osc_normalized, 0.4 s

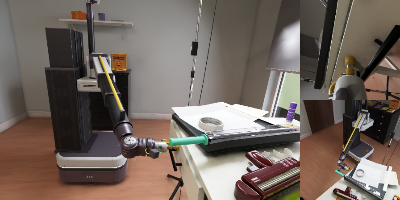R 546 -791 56, 100 -1 0, 0 -53 -85, 40. Camera 394 -1347 401, 5 96 -27, 100 -4 4

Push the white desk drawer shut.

[0.049, -0.001, 0.000, 0.000, 0.000, 0.000, -1.00]
